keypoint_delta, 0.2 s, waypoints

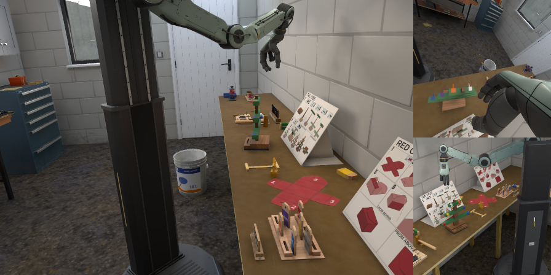R 329 167 1587, 16 97 -20, -58 26 78, 45, tips 19 24 148, 30 88 150, 8 88 149, -13 49 80. Base. Camera 601, -2 32 95, 100 6 0

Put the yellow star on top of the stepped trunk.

R500505500502499496497501503t500500500i500500500m500500500r500500500 B500500501
